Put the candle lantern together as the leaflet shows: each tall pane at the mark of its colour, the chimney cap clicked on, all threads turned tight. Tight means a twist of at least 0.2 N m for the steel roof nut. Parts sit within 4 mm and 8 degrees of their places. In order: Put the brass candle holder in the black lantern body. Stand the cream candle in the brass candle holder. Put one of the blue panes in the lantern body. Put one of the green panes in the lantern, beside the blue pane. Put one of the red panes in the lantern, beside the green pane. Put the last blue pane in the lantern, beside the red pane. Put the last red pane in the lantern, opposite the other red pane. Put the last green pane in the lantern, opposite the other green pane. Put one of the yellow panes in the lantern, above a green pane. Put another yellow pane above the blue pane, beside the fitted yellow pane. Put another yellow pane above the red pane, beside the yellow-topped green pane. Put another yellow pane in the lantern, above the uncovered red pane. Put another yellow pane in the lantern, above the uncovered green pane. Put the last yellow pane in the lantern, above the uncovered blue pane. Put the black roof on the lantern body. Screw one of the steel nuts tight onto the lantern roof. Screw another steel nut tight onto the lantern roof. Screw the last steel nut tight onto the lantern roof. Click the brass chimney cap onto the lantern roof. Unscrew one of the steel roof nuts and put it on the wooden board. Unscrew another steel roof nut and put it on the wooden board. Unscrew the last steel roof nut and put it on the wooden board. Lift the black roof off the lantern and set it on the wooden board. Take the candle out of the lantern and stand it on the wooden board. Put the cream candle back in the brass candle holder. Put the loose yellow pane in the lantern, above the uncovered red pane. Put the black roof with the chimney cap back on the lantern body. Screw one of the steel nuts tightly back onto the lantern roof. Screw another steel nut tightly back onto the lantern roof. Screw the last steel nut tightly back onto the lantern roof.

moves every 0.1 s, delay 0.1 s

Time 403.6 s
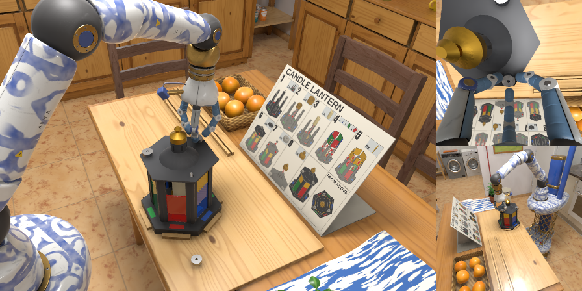C538 R489638440493599491523511597027t500478646i519511646m482511646e445554384

R500500499496554495500
R500500500496553495500
R500500500496553495500e495501505
R500500500496554495500
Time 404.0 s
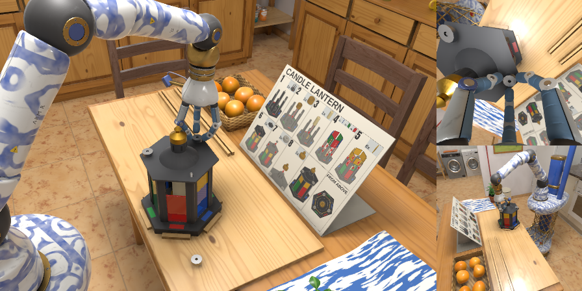C538 R489638440493599491587510548027t500478646i519511646m482511646e442553387

R500500500496554495500
R500499500496553495500
R500499500496553495500
R500500500496553494500
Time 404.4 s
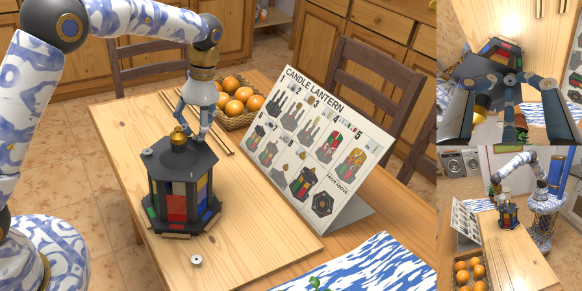C538 R489637440493599491595504468027t500478646i519511646m482511646e439554390

R500500500496554494500
R500500499496554495500
R500500499496553495500
R501500500496553495500
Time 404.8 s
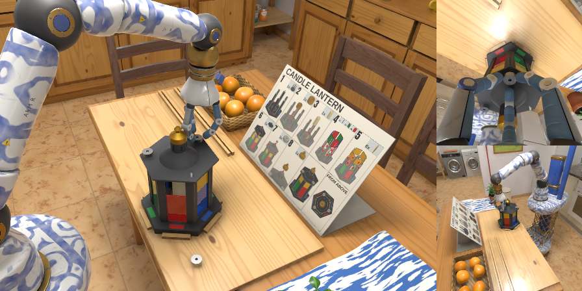C538 R489638440493599491540495409027t500478646i519511646m482511646e436554393

R500500500496554495500
R500500500496554495500
R500499500496549495500
R500499500497530497500
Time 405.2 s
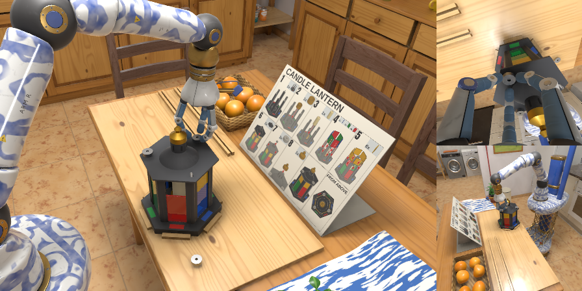C538 R489638440493599491461489409027t500478646i519511646m482511646e432556397

R500500500499511499500
hold
hold
hold
R500504500
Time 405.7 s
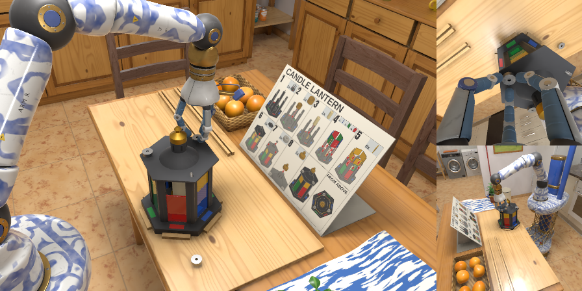C538 R489638440493599491445489418027t500478646i519511646m482511646e431556398

R501508500t500502500i498499500m502499500
R501507500i497498499m503498499
R500504500t500511496i485492493m515491493
Rt500503500i498499500m499500500
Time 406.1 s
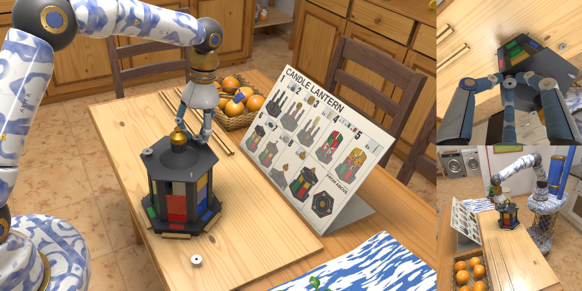C538 R489640440493599491445489417025t500480646i518510646m483510646e432557399

R500501500500496500500t500507497i489494495m511494495
R500501500501477502500t500515493i480489488m521488488
R499501500503457504500t500518490i476486484m526486483
R500500500504448505500t500517491i478487486m524487485
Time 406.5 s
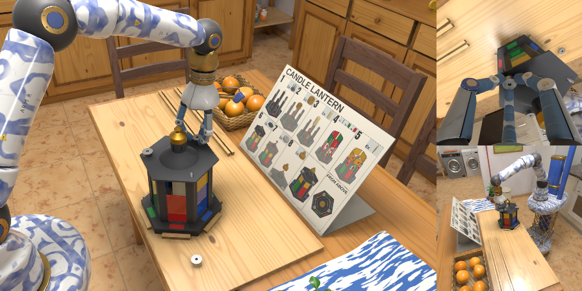C538 R489640440493599491458489410020t500483645i515509645m484509646e432557399

R499500500504446505500t500515492i479489487m523488486
R499500500504446506500i480490488m522488486
R500500500504446506500i480491488
R500500500504447506500i480491489
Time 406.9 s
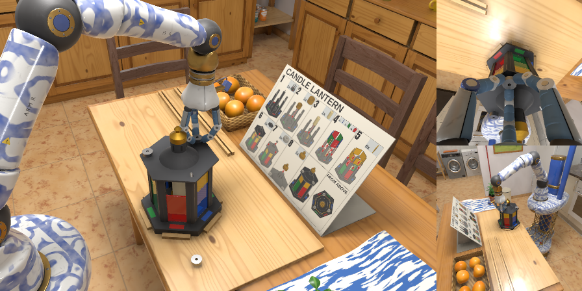C538 R489640440494599491537494407019t500483645i515507645m484509646e435555395

R499500500504447505500
R499500500504446505500
R500500500504446506500
R500500500504447506500
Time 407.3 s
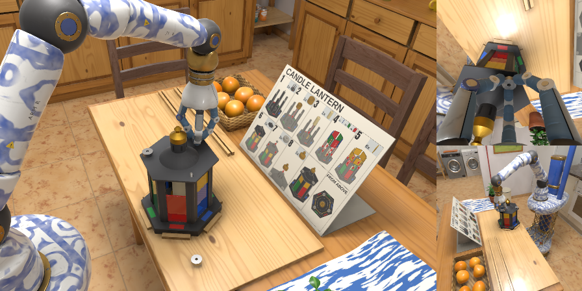C538 R489640440494599491594502465018t500483645i514508644m484508646e439554391

R500500500504447506500m524489486
R500500500504446506500
R500500500504446506500
R500500500504447506500i482491490m524491486
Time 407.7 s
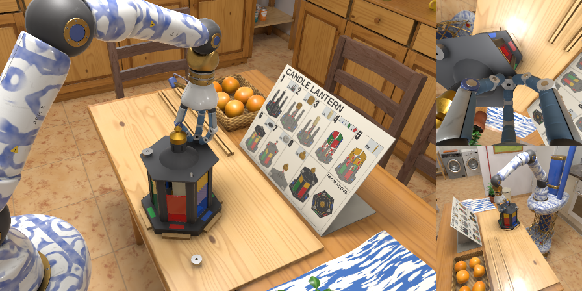C538 R489640440494599491589510545018t500482646i514507644m483508646e442554388

R500500501504447506500
R500500501504446505500
R500500501504446505500i482493490m522491487
R500500501504447506500
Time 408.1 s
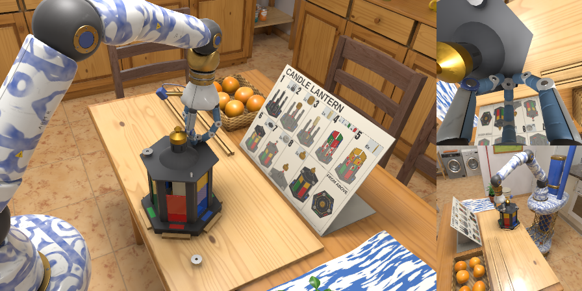C538 R489640440494599491527510596019t500482646i515506645m485508645e446554385

R500500501504447506500t500517491i479493489m521490488
R499500502504446505500
R499500502504446505500
R499500502504446505500
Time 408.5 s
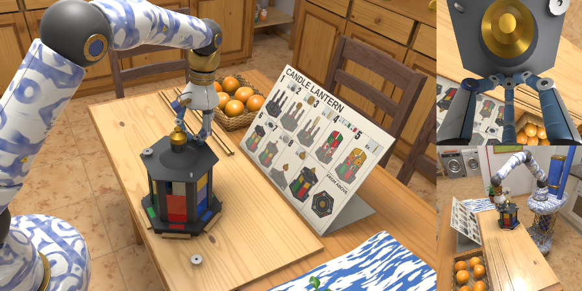C538 R489640440494599491447504585019t500482646i516506645m486508644e450555382

R499500502504446505500i478494487m520489489
R499500502504447506500
R499500502504447506500t500512494i483494491m515491492
R498500502505446505500t500504498i494498497m505497497e512505491
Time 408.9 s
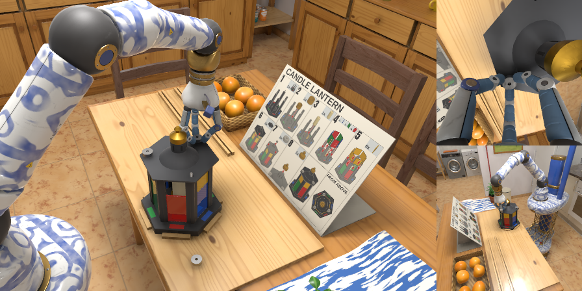C538 R490640440494599491402495519019t500483645i516507646m486509645e454556379

R498500502504450505500t500499500i500499500m500500499
R498500502502469503500t500498501i501500500m499500500
R498499502501489501500t500498501i501501500m499500500
R499497501t500499500m499501500
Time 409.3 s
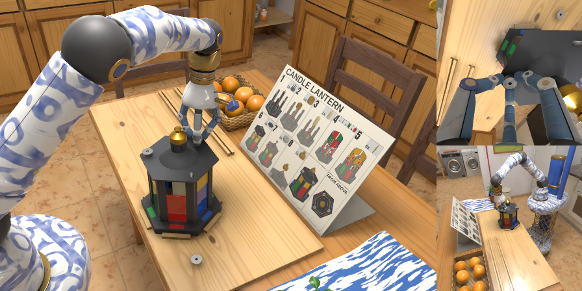C538 R489640440494599491412490453023t500481646i519508647m485510645e458558376

R500495500500505500500m499500500
R500494500499524499500i498499499
R500494499499543498500
R500496499498552497500
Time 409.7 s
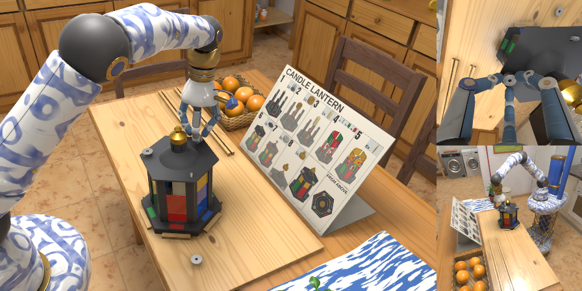C538 R489638440493599492406490466024t500480646i519508646m484510645e457557376

R499499499496554496500i500501500m500500501
R500500500494553495500i500502500m499501501
R500500501493553495500t500499501i500503500m498501501
R500500500494553495500
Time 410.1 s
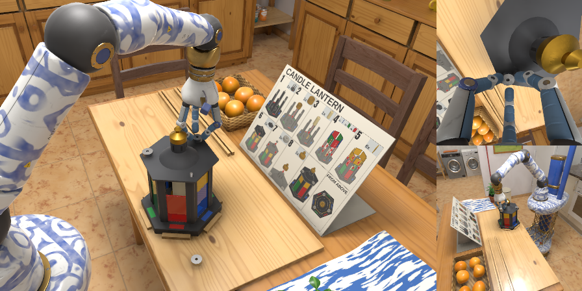C538 R489637440493600493411497545024t500480646i519509646m483510646e452555378

R500500500495554495500
R500499499496554495500
R501500500496553495500
R501500500496553495500
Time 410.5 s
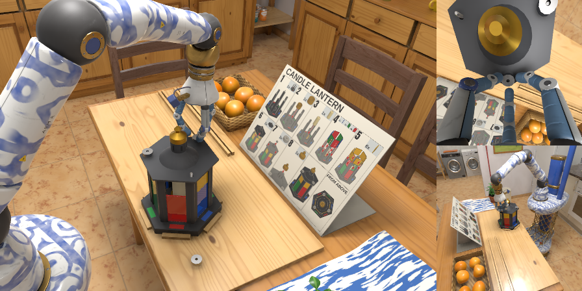C538 R489637440494599491473507596027t500479647i519511646m482510646e448554382

R500500500496554495500
R500500499496554495500
R500499499496553495500
R500499500496553495500
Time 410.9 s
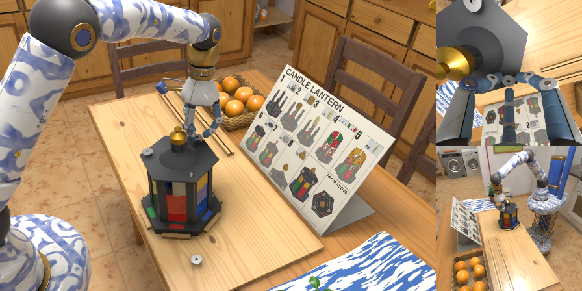C538 R489637440494599491552511585027t500479647i519511646m482511646e444554385

R500500500496553495500
R500500500496553495500
R500500500497554495500
R500500500497554494500
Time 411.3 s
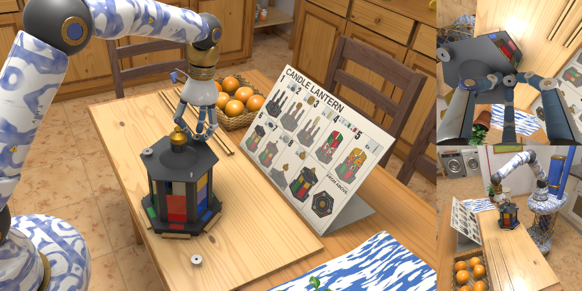C538 R489637440494599491598508519027t500479647i519511646m482511646e441554389

R500499499496553495500e495500505
R500500499496553495500
R501500499496554495500
R500500500496554495500
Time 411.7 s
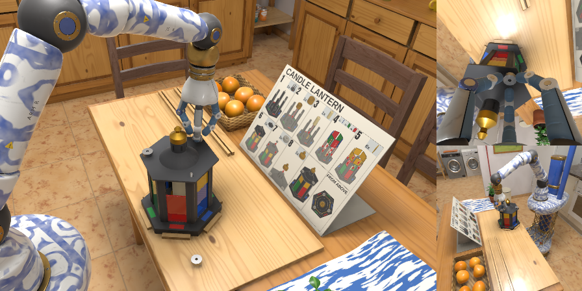C538 R489637440494599491581500441027t500479647i519511646m482511646e438554391

R500500500496553495500
R500500500496553494500
R500499500496553494500
R500499500497554495500
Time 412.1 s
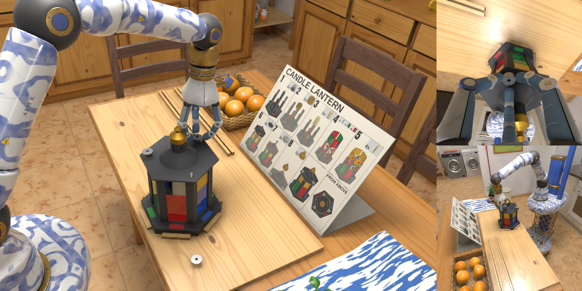C538 R489637440494599491511492401027t500479647i519511646m482511646e434555395

R500500500497550495500
R500500500498530497500
R500500500499510499500
hold
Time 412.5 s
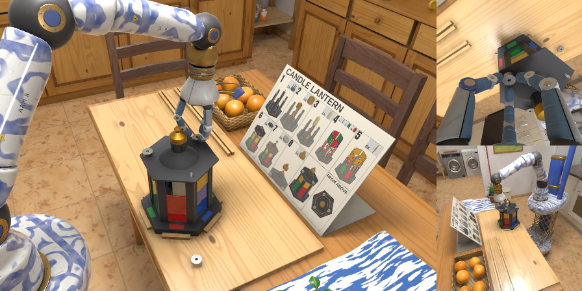C538 R489637440494599492447490416027t500479647i519511646m482511646e431555397

hold
hold
R500504500
R500508500t500503500i498499501m501499501
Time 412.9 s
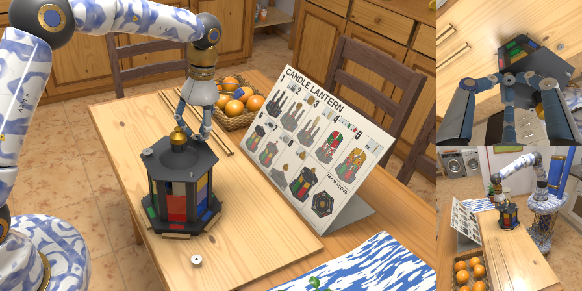C538 R489638440494599491446489417027t500479647i519511646m482511646e431556398

R500507500t500503499i497498499m503498499
R500504500t500512495i485492493m514492493
Rt500501500i499499500m501499500
R500500500500496500500t500507498i491495496m509495496
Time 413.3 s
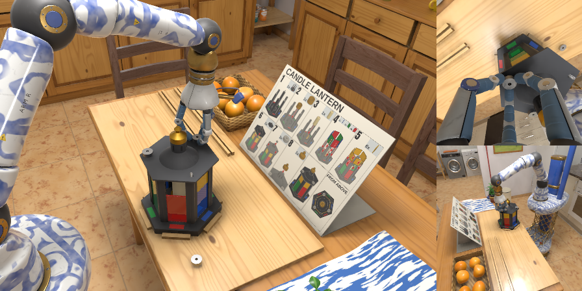C538 R489640440494599491446489417021t500483645i516510646m484509646e432556398

R500500500501477502500t500513494i483489490m517490490
R500501500503457504500t500518490i477486485m523487485
R500500500504448505500t500516492i480487488m520488488
R500500500504447506500t500514493i483488489m519489489
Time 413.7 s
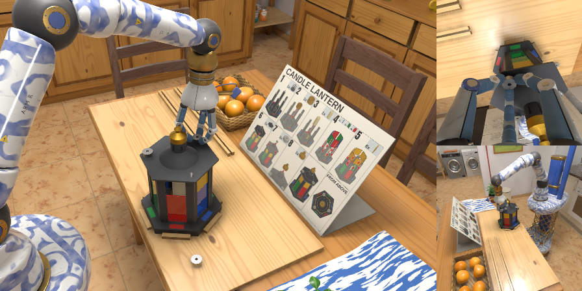C538 R489640440494599491488490401019t500483645i514510645m484509645e433556397

R500500500503447506500i484487490
R500500500504446505500
R500500500504446505500
R500500500504446505500
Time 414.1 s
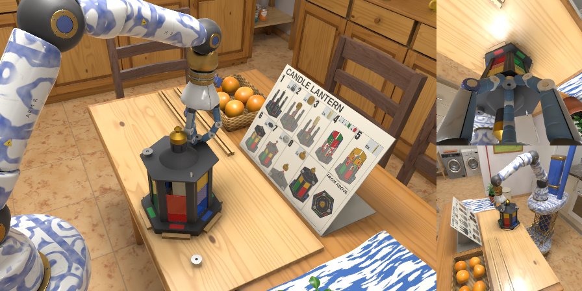C538 R489640440494599491564497424019t500483646i514510645m484509646e437554393

R500500501504447506500i485488491m519491489
R499500501503447506500i486488492m519491490
R499500500503446505500t500514493i487488492
R499500500504446505500
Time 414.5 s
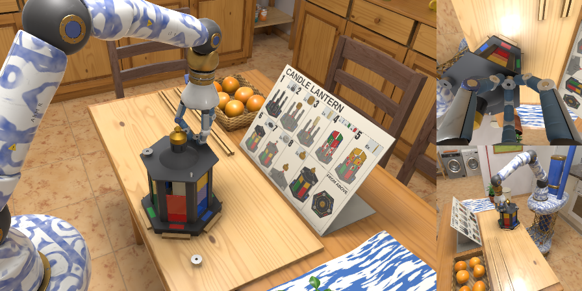C538 R489640440494599491600505495019t500483646i514509645m484509646e440554390

R500500500504447506500m518491491
R500500501503447506500
R499500501503446506500t500514493i488489493m516492491
R499500500504446506500
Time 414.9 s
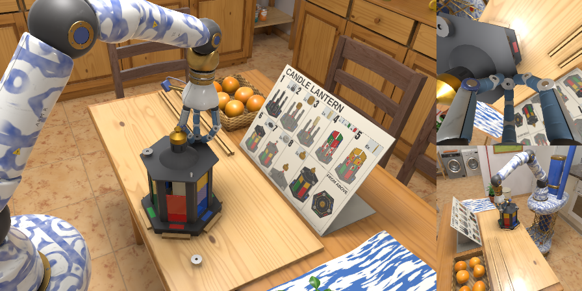C538 R489640440494599491571510570019t500482646i514508645m485508645e443554387

R499500500504446505500i489490494m515492492
R499500500504446505500m514492493
R499500500503447505500m513492493
R499500500503447505500
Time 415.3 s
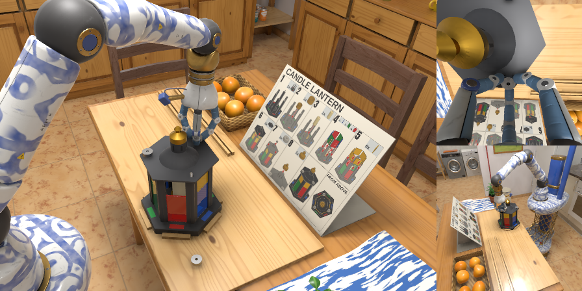C538 R489640440494599492495508600019t500481646i515508645m486509645e447554383

R499500501503446506500
R500500501504446506500
R500500501504446505500t500514493i488491493m511492494
R499500500504446505500e511504491
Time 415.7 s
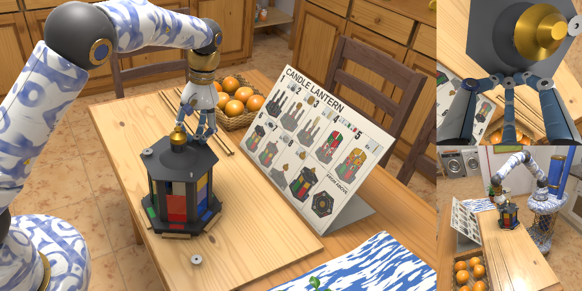C538 R489640440494599491423501564019t500481646i516507646m486509645e451555380

R500500501504447505500
R500499501504447505500t500511495i490494495m507493496
R499499501504446505500t500503499i496497499m503497499
R500500501504450504500t500499501i500499500m500500499
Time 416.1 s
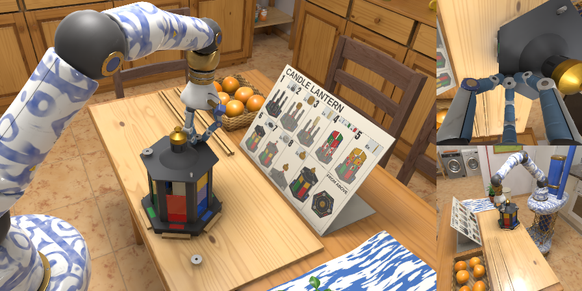C538 R489640440494599491401493488020t500482646i517508646m486509645e455557377

R500500501503469503500t500498500i501500499m499500499
R500499501t500497500i501500499m498501499
R500497501500499500500i501499499m498501500
R500495500500504500500t500498500
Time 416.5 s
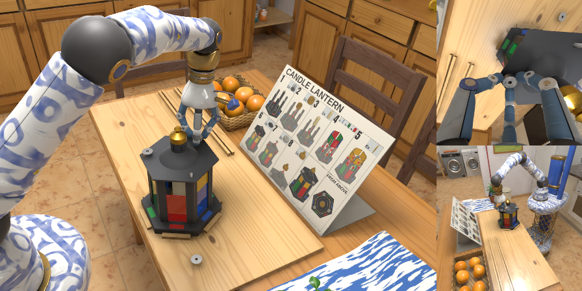C538 R489640440494599491413490451025t500479647i519510647m485510644e458558375

R500494500499523499500
R501494500498543498500
R500496499497552497500i500501500m499500501
R500499499496554496500i499502500m496501502
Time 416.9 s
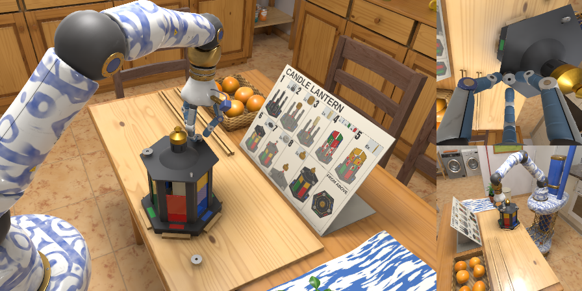C538 R489637440492599493401492494026t500477647i520509646m484510645e456557376

R500500500494554495500t500501500m498500502
R500500500493553495500
R500499500494553495500
R500499500495553495500
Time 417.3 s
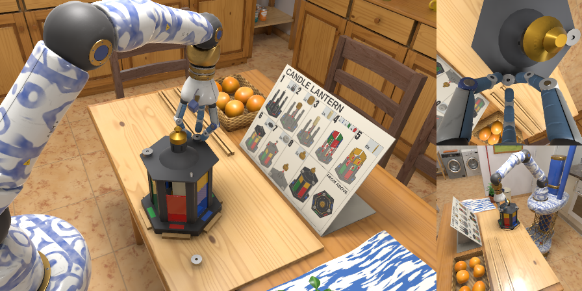C538 R489637440493599491428501569028t500478647i519511646m481511647e451555379

R500500500495553495500
R500500500496554494500
R500500500496554494500
R500500499496553495500
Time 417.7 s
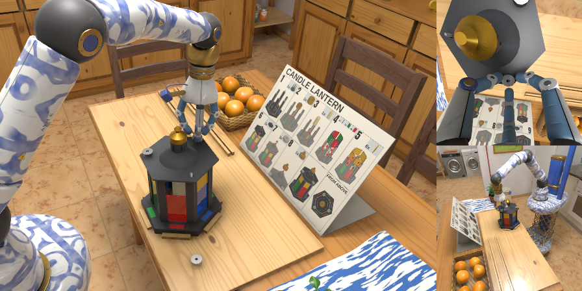C538 R489637440494599491502509600027t500478647i519511646m481511647e447554383

R501500499496553495500
R501499500496553495500e495500504
R500499500496553495500
R500500500496553494500
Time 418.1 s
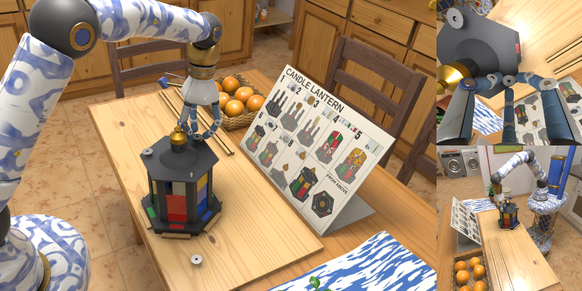C538 R489637440493599490575511566027t500478647i519511646m481511647e444554386

R500500500496553494500
R500500500496554495500
R501500499496554495500
R500500500496553494500
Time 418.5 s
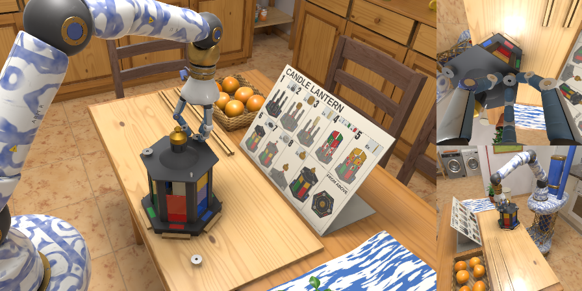C538 R489637440493599490599506489027t500478647i519511646m481511647e441554389

R499500500496553494500
R500500500496553494500
R500499500496553494500
R500499499496553494500
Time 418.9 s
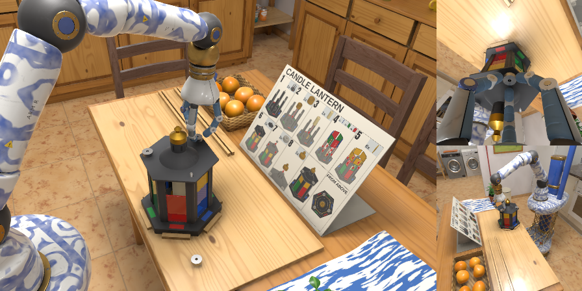C538 R489637440494599490560496420027t500478647i519511646m481511647e437554392

R500500499497553494500
R500500500497553495500
R500500500496554495500
R500500500496550495500
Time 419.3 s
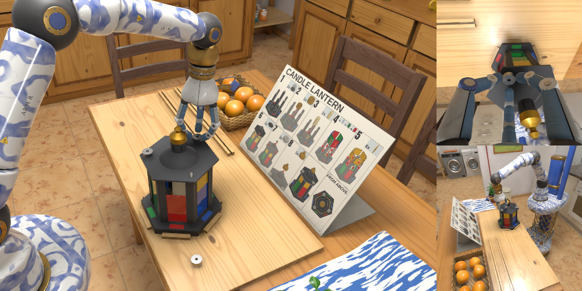C538 R489637440493599491482490402027t500478647i519511646m481511647e434555395

R500499500498530497500
R500500500499510499500
hold
R500500500
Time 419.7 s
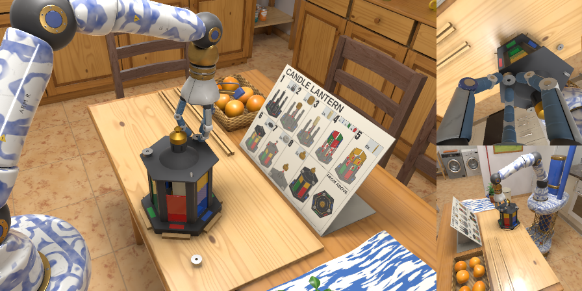C538 R489637440493599491447488416027t500478647i519511646m481511647e432556397

hold
hold
R500504500
R500507500t500503500i498499500m503499500
R500507500t500503499i496498499m505498498
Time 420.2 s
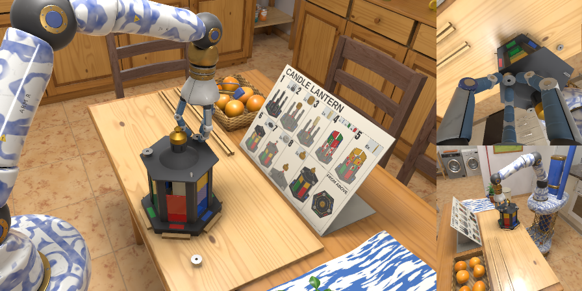C538 R489638440493599490447488416027t500478647i519511646m481511647e432556398

R500504500t500512495i485491493m516491492
Rt500501500i499499500m502499499
R500501500500497500500t500506498i493496496m509495496
R500500500502477502500t500511495i485491492m516491492
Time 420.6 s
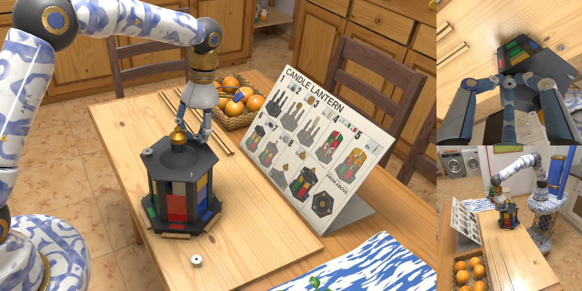C538 R489640440493599490447488416021t500482646i516509646m484509646e432557398

R500500500503457504500t500516492i479488487m522488487
R501500500504448505500
R501500500504447506500i481488489m521490488
R500500500504446506500t500513493i483488489m521492488
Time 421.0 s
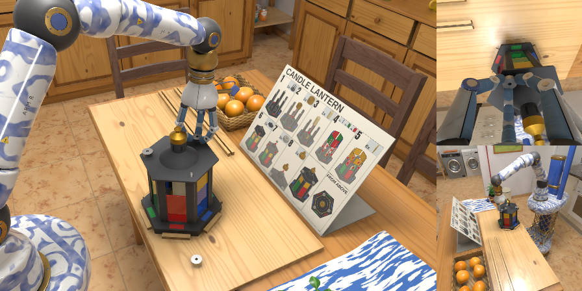C538 R489640440494599490499490400019t500483645i515510645m484507646e434555396

R500500500504446505500i484488490
R500500500504447505500m522493488
R500500501504446506500
R500500501504446506500
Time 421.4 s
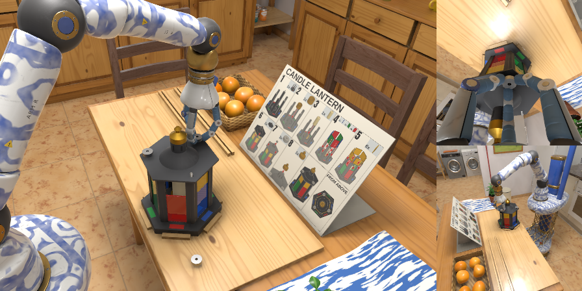C538 R489640440494599491573498431019t500483645i514510645m484507646e438554392

R500500501504447506500
R500500501504447506500t500515493i484488491m523493488
R500500501504446506500
R500500501504446506500
